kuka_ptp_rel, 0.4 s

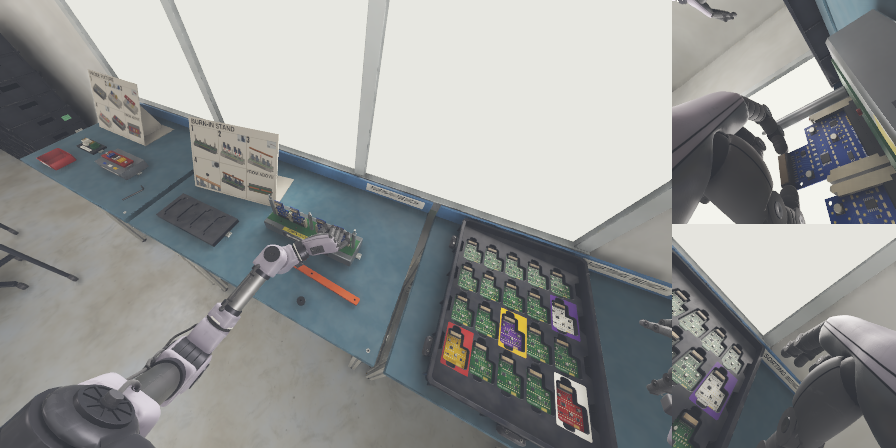R joints 24 34 110 24 -77 0, 594 -448 250, 30 -21 -93, 95 12 28, 96, tips 15 -12 123, 26 105 124, 5 106 125, -16 106 122, -40 102 103. L joints 2 23 102 104 -27 -155, 604 268 131, 100 9 -1, -9 97 -21, 19, tips 15 -23 109, 23 -69 110, 5 -45 63, -12 -43 56, -28 -41 51. Torso joints 489. Base. Camera 223 39 744, 51 32 -80, 53 -85 0

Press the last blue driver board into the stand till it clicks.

R: PTP_REL {A1 0.05, A2 -0.06, A3 -0.03, A4 -0.04, A5 -0.02, A6 -0.03}
L: GRIP(21.8)
L: SET_thumb({thumb_x -0.1, thumb_y 1.0, thumb_z 0.0})
L: SET_index({index_x 0.1, index_y -2.5, index_z 0.0})
L: SET_middle({middle_x 0.0, middle_y 1.0, middle_z 6.1})
L: SET_ring({ring_x -0.1, ring_y 2.0, ring_z 6.1})
L: SET_little({little_x 0.8, little_y 2.1, little_z 5.1})
